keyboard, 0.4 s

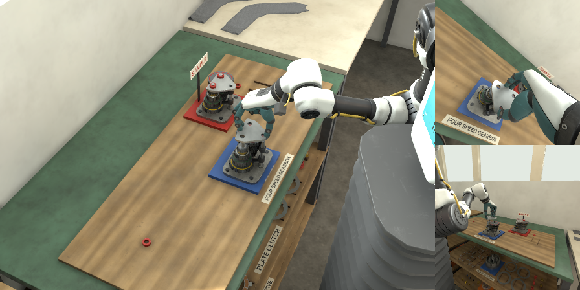R 100 905 973, -2 100 0, -90 -2 43, 58, tips 13 11 125, 23 82 126, 6 85 126, -10 42 57, -22 41 51. Camera 1074, 0 70 71, 100 -1 0

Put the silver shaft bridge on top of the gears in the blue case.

> a1 f10 w1 x15
